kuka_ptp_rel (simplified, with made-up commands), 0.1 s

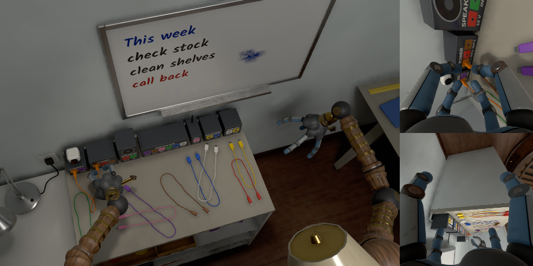R joints 61 57 -68 77 81 -91 -115, 744 -404 95, 9 49 -86, -59 73 36, 195, tips 0 -110 179, 109 0 179, 0 109 179, -109 0 179. L joints 68 90 -121 103 15 -41 141, 808 517 103, 77 18 -61, -26 -79 -56, 40, tips 0 30 178, 29 0 178, 0 -30 179, -30 -1 179. Torso joints 298. Base. Camera 67 357 1755, 44 -17 -88, -29 -96 4

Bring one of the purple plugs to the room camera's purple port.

R: PTP_REL {A1 -0.02, A2 -0.05, A3 -0.03, A4 -0.09, A5 -0.04, A6 0.06, A7 -0.07}
L: PTP_REL {A1 0.44, A2 -1.24, A3 0.67, A4 3.62, A5 0.13, A6 -6.57, A7 1.34}
L: GRIP(41.0)
L: SET_index({index_x 1.3, index_y 0.1, index_z -0.3})
SET_torso({t1 0.9})
